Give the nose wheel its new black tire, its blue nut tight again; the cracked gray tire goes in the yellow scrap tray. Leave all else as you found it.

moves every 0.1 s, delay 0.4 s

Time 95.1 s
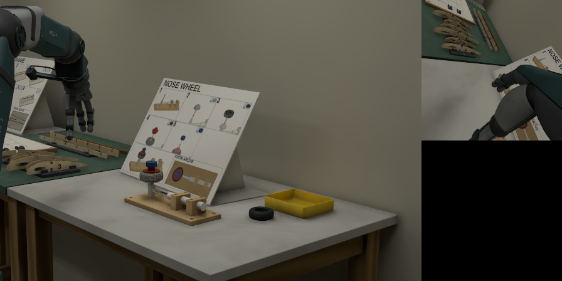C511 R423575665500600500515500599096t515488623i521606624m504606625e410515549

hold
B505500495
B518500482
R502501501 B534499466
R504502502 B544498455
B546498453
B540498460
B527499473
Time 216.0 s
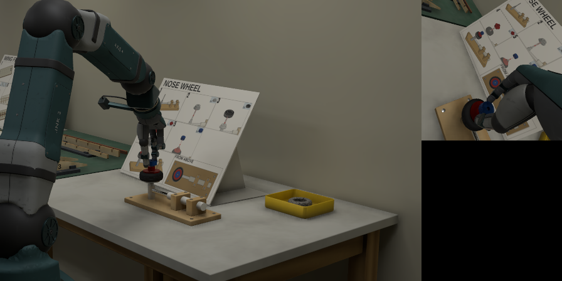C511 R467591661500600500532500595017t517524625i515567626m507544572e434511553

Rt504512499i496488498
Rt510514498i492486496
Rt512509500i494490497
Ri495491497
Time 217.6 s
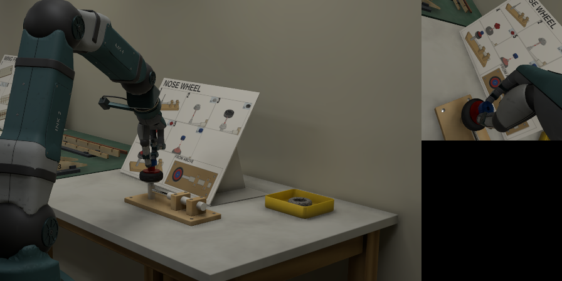C511 R467591661500600500532500595011t516528625i516563626m507544572e434511553

Rt485504500i514496500
Rt484507500i514493500
Rt491509500i508492500
Rt501511499i499490498
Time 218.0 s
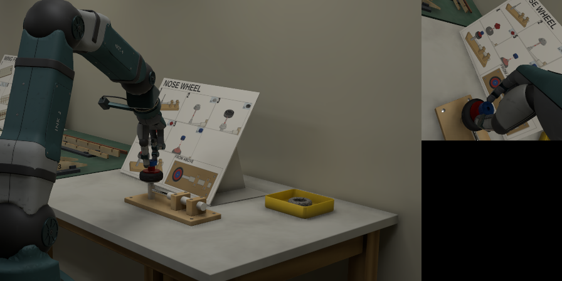C511 R467591661500600500532500595018t516523625i516568626m507544572e434511553

Rt509514499i493487497
Rt511514498i493486496
Rt512509499i495491497
Rt513508498i495491496
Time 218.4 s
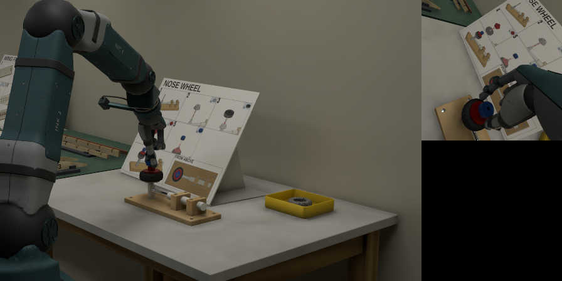C511 R467591661500600500532500595005t500532625i530559626m507544572e434511553

Rt513509498i494492496
Rt513510497i493491495
Rt513512497i493490496
Rt513513496i494489495
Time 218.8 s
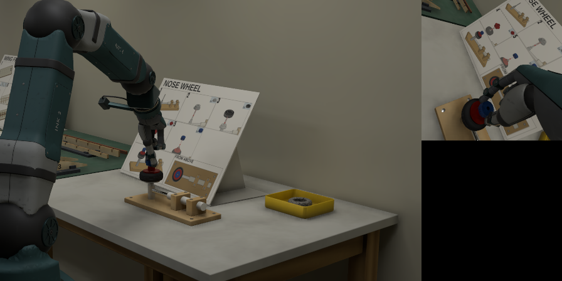C511 R467591661500600500532500595004t503532625i528557626m507544572e434511553

Rt512514496i495488496
hold
Rt508516495
Rt503498499i499503500
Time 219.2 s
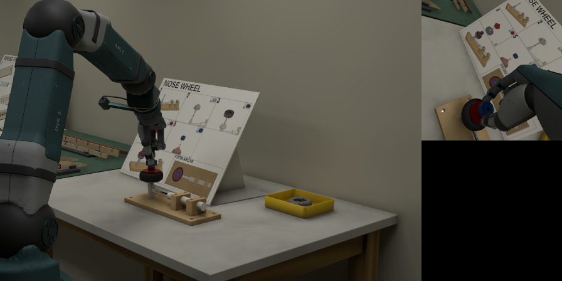C511 R467591661500600500532500595009t509529625i521561626m507544572e434511553

Rt502495500i499505500
Rt500496500
Rt494498500i505503500
Rt487502500i512499500
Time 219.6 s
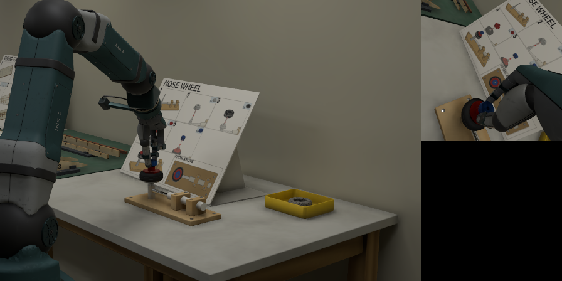C511 R467591661500600500532500595011t516528625i515563626m507544572e434511553

Rt483506500i515495500
Rt488508500i511492500
Rt497509500i503491499
Rt507512499i496488497
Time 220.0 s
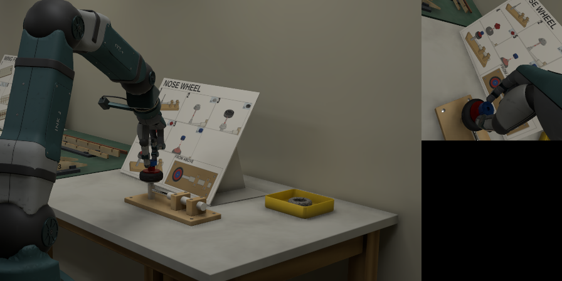C511 R467591661500600500532500595017t511524625i521567626m507544572e434511553

Rt511514498i493486496
R500500500t512509499i494491497
Rt512508499
Rt513509498i494491496
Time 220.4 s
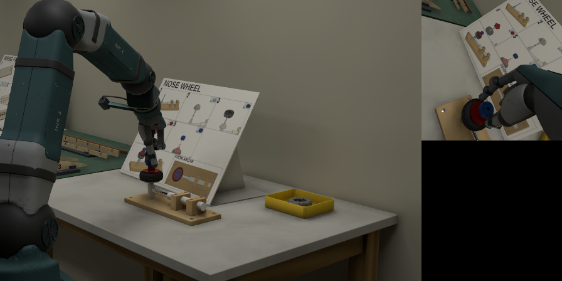C511 R467591661500600500532500595004t500532625i530558626m507544572e434511553

Ri494491496
Rt513511496i494490495
Rt513512496i494490495
Rt512514496i494489496
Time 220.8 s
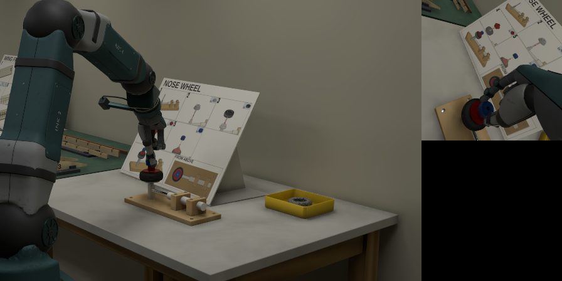C511 R467591661500600500532500595005t504531625i527558626m507544572e434511553

Rt511515496
hold
Rt503499499i498501500
Rt502496499i498504500
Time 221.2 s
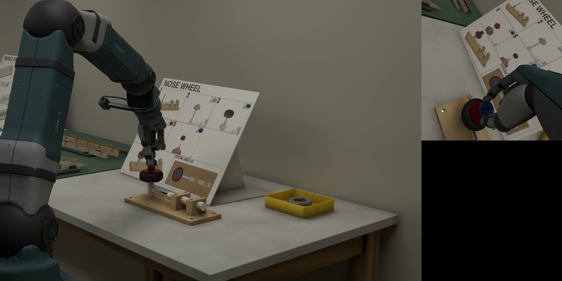C511 R467591661500600500532500595010t512528625i519562626m507544572e434511553

Rt502495500i499505500
Rt497497500i503504500
Rt489500500i509500500
Rt484505500i514496500
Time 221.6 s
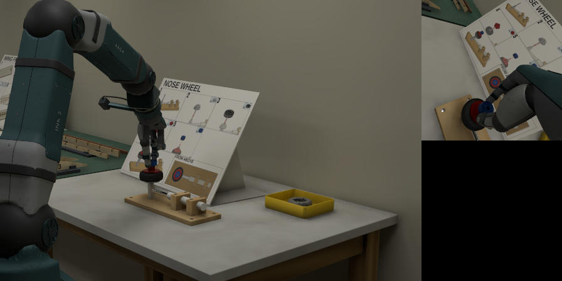C511 R467591661500600500532500595013t516526625i515565626m507544572e434511553

Rt485507500i513493500
Rt494509500i507492499
Rt503511499i498489498
Rt510514498i493486496
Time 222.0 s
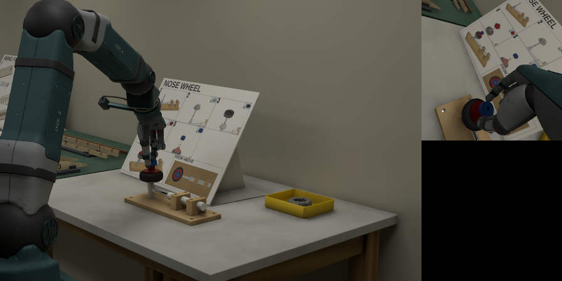C511 R467591661500600500532500595016t507525625i524566626m507544572e434511553

Rt513510499
Ri495491497
Rt512509499i494491497
Rt512510498i494491496
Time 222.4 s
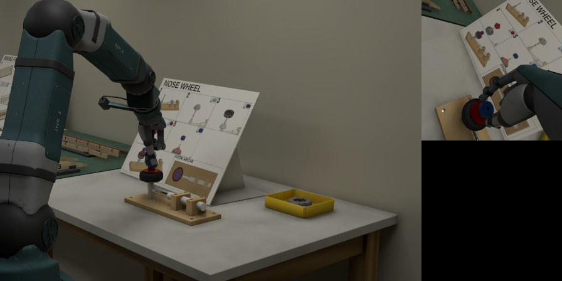C511 R467591661500600500532500595002t501533624i529557625m507544572e434511553

Rt512511497i493490495
Rt513512496i494490495
Rt512513496i494489496
Rt511514496
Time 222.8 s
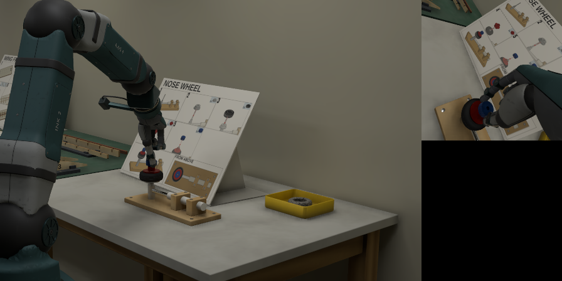C511 R467591661500600500532500595006t505531625i526559626m507544572e434511553

Rt510515496i498487496
R500500500t504500500i497501500
Rt503497500i498503500
Rt502495499i498505500
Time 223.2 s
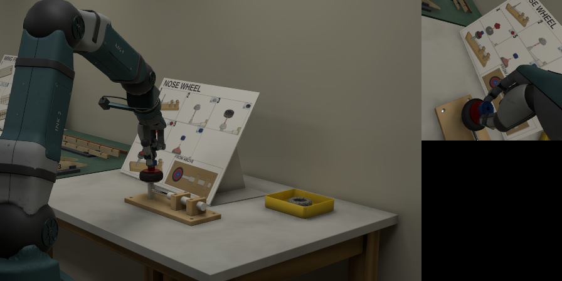C511 R467591661500600500532500595010t512528625i519562626m507544572e434511553

Rt499497499i500504499
Rt492499500i506502500
Rt486503500i513498500
Rt484507500i515494500
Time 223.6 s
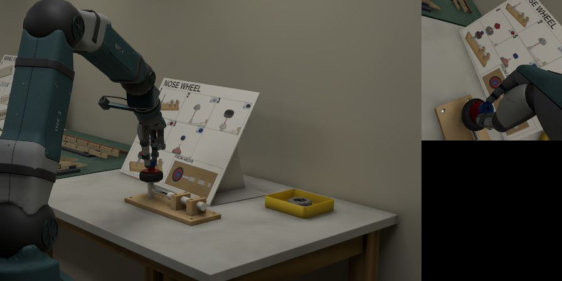C511 R467591661500600500532500595014t517526625i515565626m507544572e434511553

Rt490508500i510492500
Rt499510500i501490499
Rt508513499i495487497
Rt511514498i492486496
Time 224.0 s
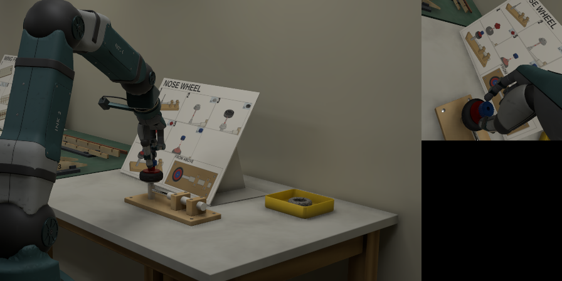C511 R467591661500600500532500595014t504526625i527565626m507544572e434511553

Rt512509499i494491497
Rt512508499
Rt513509498i495491496
Rt513511497i494491495
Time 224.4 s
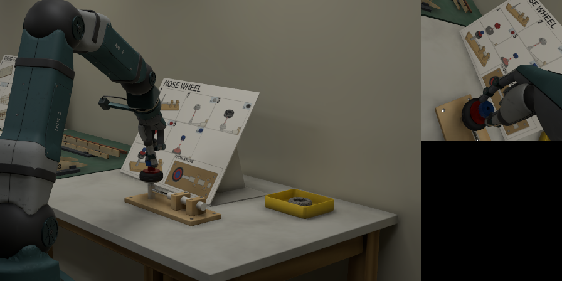C511 R467591661500600500532500595002t501534625i528556625m507544572e434511553

Rt513512496i494490495
Rt513513496i494489495
Rt512514496i495488496
hold
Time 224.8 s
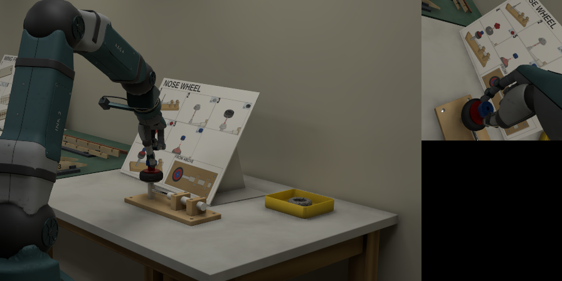C511 R467591661500600500532500595006t505531625i526559626m507544572e434511553

Rt509516495
Rt504499499i498502500
Rt503496500i498505500
Rt501496500
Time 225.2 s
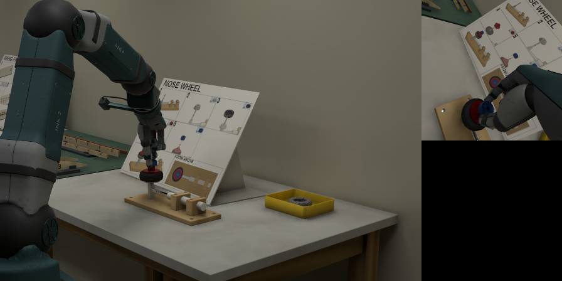C511 R467591661500600500532500595011t514528625i517562626m507544572e434511553

Rt495497500i504503500
Rt488500500i511500500
Rt484505500i515495500
Rt486507500i513493500
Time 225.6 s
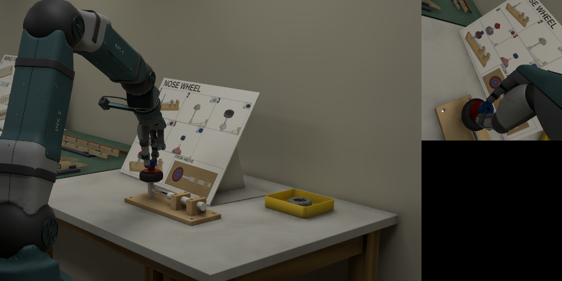C511 R467591661500600500532500595016t517525625i515566626m507544572e434511553

Rt495509500i504491499
Rt505512499i496488497
Rt511515498i492486496
Rt513510499i494490497
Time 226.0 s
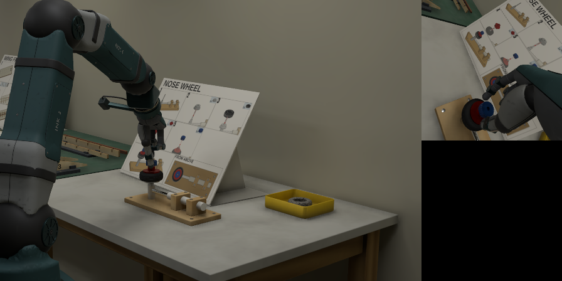C511 R467591661500600500532500595012t501527625i530563626m507544572e434511553

R500500500
Rt513509498i495491496
Ri494491496
Rt512511496i493491495
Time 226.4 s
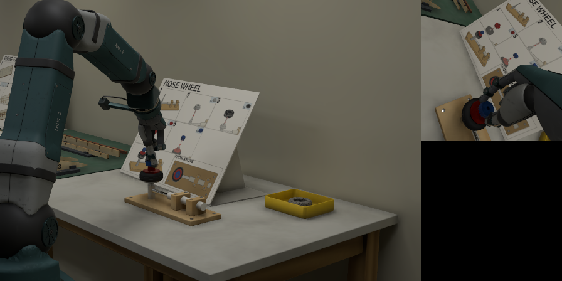C511 R467591661500600500532500595003t502533625i528557625m507544572e434511553

Rt513512496i493490495
Rt512513496i494489496
Rt511515496i496488496
hold
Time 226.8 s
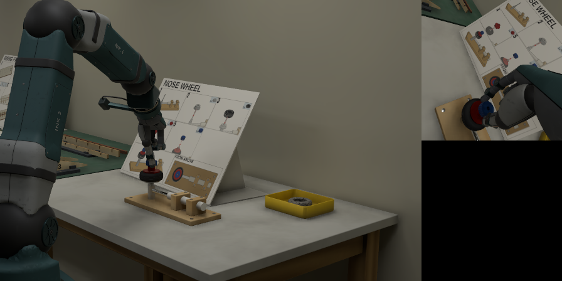C511 R467591661500600500532500595007t507530625i524560626m507544572e434511553

Rt504500500i498501500
Rt502497499i498504500
Rt502495499i499505500
Rt498496500i501504500
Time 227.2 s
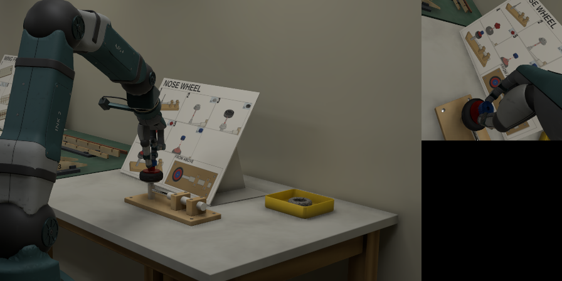C511 R467591661500600500532500595011t515528625i516563626m507544572e434511553

Rt491499500i508501500
Rt485504500i514497500
Rt485508500i515493500
Rt491508500i508492500
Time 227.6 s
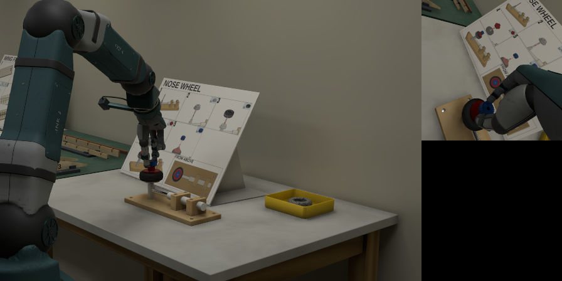C511 R467591661500600500532500595016t517524624i515567626m507544572e434511553

Rt501511499i499490498
Rt509514499i493486497
Rt511514498i493486495
Rt512509500i494491497
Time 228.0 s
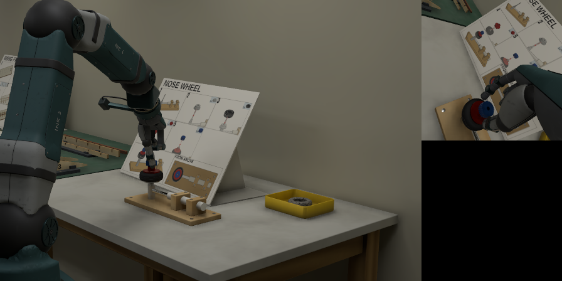C511 R467591661500600500532500595009t500529625i531562626m507544572e434511553

Rt512509499i494491496
Rt513509498i494491496
Rt513510497i494490496
Rt513512496i493490495
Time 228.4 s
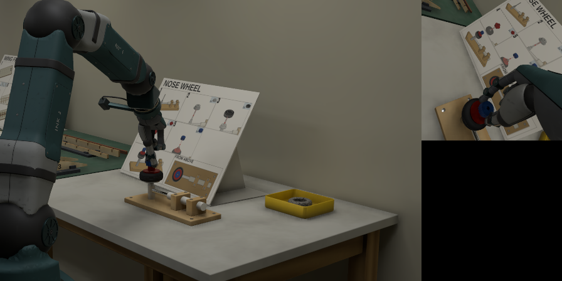C511 R467591661500600500532500595002t502533625i528556626m507544572e434511553

Rt513513496
Rt512514495i495488495
R500500500
Ri499486496
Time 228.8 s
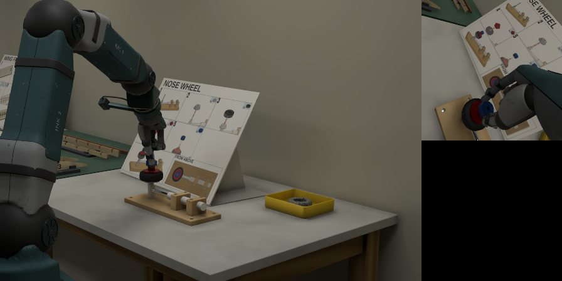C511 R467591661500600500532500595008t507530625i524560626m507544572e434511553

Rt502498500i498503500
Rt502495500i499506500
Rt500496500
Rt494498500i505503500
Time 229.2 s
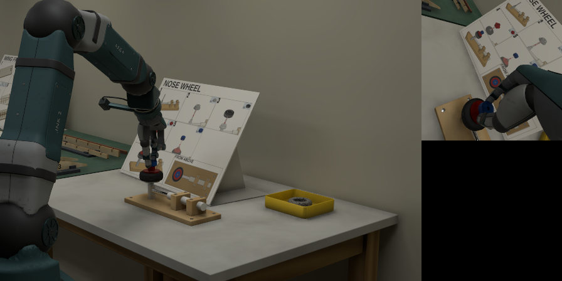C511 R467591661500600500532500595011t516528625i516562625m507544572e434511553

Rt487502500i512498500
Rt483506500i515494500
Rt488508500i511492500
Rt497510500i503491499
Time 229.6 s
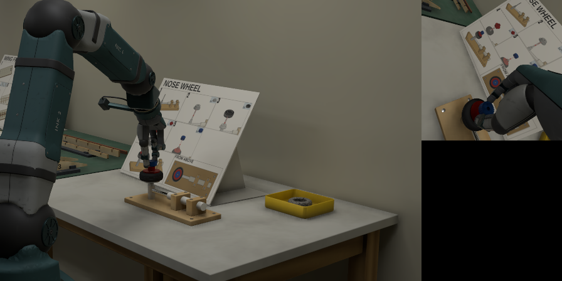C511 R467591661500600500532500595018t516524625i516568626m507544572e434511553

Rt507513499i496488497
Rt511514498i493486496
R500500500t512509499i494491497
Rt512508499
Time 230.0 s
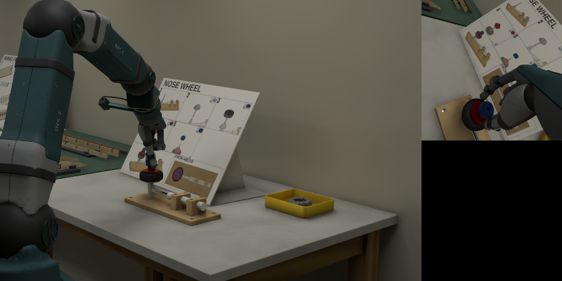C511 R467591661500600500532500595008t500530625i531561626m507544572e434511553

Rt513509498i494491496
Rt513510498i494491496
Rt513511497i493490496
Rt513512496i494490495
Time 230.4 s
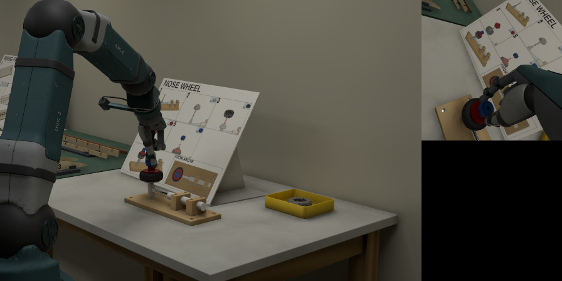C511 R467591661500600500532500595004t503532625i527557625m507544572e434511553

Rt512514495i494489495
Rt511515495
Ri498487496
Rt503499500i498502501
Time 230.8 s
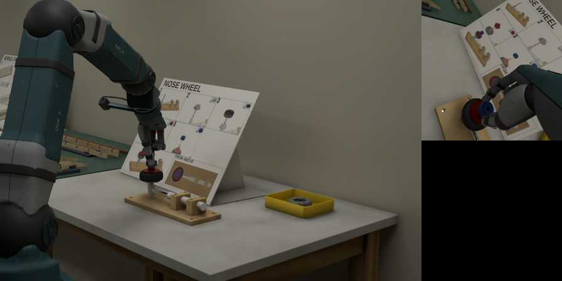C511 R467591661500600500532500595009t509529625i521561626m507544572e434511553

Rt502496500i499505501
Rt501495500i499505500
Rt497497500i503503500
Rt490500500i510500500
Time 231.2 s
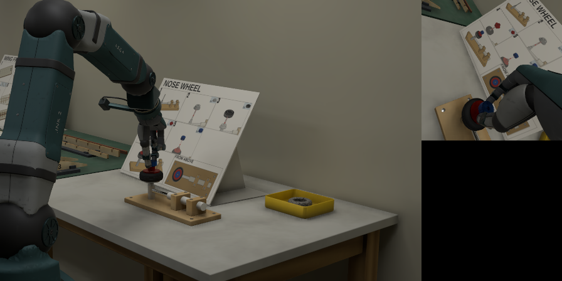C511 R467591661500600500532500595011t516528625i515563626m507544572e434511553

Rt484505500i514496500
Rt485507500i514493500
Rt493509500i506492499
Rt503511499i498489498
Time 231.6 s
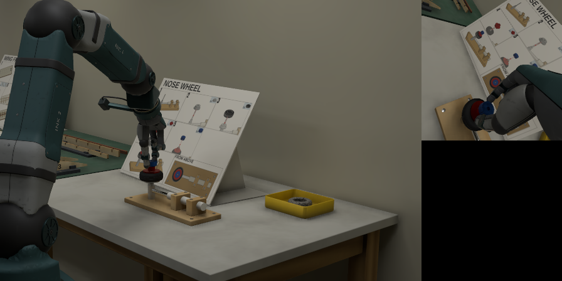C511 R467591661500600500532500595018t513524625i519568626m507544572e434511553

Rt510514498i493486496
Rt513510499i494489497
Ri494491497
Rt512509499i494491496
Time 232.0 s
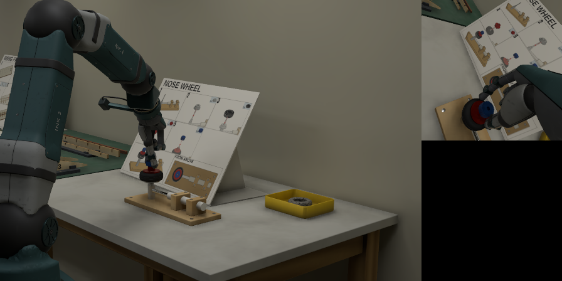C511 R467591661500600500532500595004t500532625i530558625m507544572e434511553

Rt512510498i494491496
Rt513511497i494490496
Rt513512496i494490495
Rt513513495i494489495
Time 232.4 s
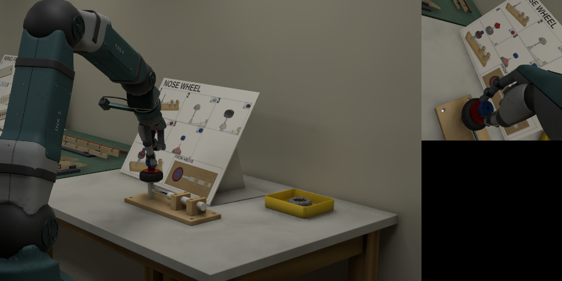C511 R467591661500600500532500595004t504532625i527558626m507544572e434511553

Ri495488495
Rt510515496i497487496
Rt504500500i497501500
Rt503498500i499503500
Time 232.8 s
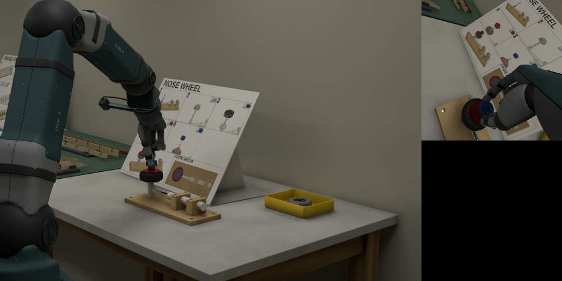C511 R467591661500600500532500595009t509529625i521561626m507544572e434511553

Rt502496500i499505500
R500500500t499496500i501504500
Rt492498500i507502500
Rt486503500i513498500
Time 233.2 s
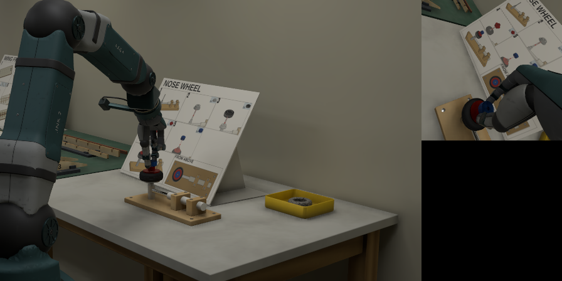C511 R467591661500600500532500595012t516527625i515564626m507544572e434511553

Rt484507500i515494500
Rt490508500i510492500
Rt499510499i501490498
Rt508513499i494487497
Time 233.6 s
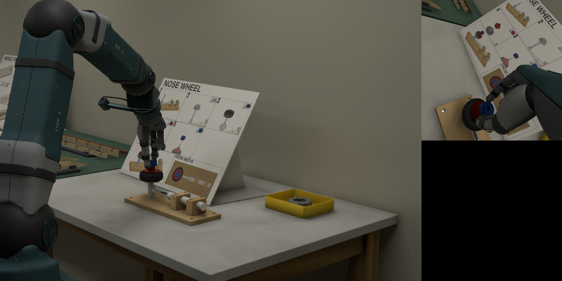C511 R467591661500600500532500595018t512523625i519568626m507544572e434511553

Rt511514498i492486496
Rt512509499i494491497
Rt512509499
Rt513509498i495491496
